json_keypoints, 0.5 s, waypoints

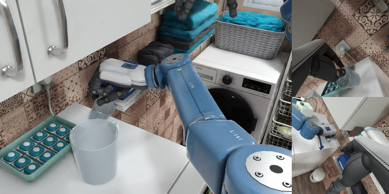R 403 -314 342, 0 0 -100, 100 0 0, 136, tips 21 -15 175, 30 148 177, 6 149 178, -18 150 173, -40 147 146. L 754 -219 119, 55 -16 -82, -71 44 -56, 0, tips 22 -56 176, 24 -76 177, 9 -61 95, -14 -57 85, -30 -57 77. Camera 730 524 607, -13 -82 -55, -99 15 1
{"right": {"points": [402.9, -314.6, 462.4, 324.5, -314.1, 342.5, 480.8, -314.0, 342.2], "thumb": [21.2, -15.5, 175.3], "index": [29.9, 148.4, 177.0], "middle": [5.6, 149.1, 178.0], "ring": [-17.8, 149.7, 172.7], "little": [-39.9, 147.0, 145.9]}, "left": {"points": [688.4, -200.0, 217.5, 747.4, -214.5, 113.5, 761.5, -223.2, 124.6], "thumb": [21.7, -56.4, 175.8], "index": [24.0, -76.1, 177.1], "middle": [9.1, -61.5, 95.3], "ring": [-13.6, -57.2, 84.9], "little": [-30.1, -57.3, 76.6]}}

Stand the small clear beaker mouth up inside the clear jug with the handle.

{"right": {"points": [402.6, -314.5, 462.8, 324.4, -314.4, 342.8, 480.7, -314.4, 342.8]}, "left": {"points": [630.0, -121.8, 284.3, 705.4, -154.0, 196.1, 717.1, -160.8, 210.9], "thumb": [22.4, -63.9, 173.5], "index": [24.5, -70.2, 175.2], "middle": [9.1, -62.6, 89.8], "ring": [-14.7, -59.0, 80.8], "little": [-30.2, -58.5, 73.1]}}
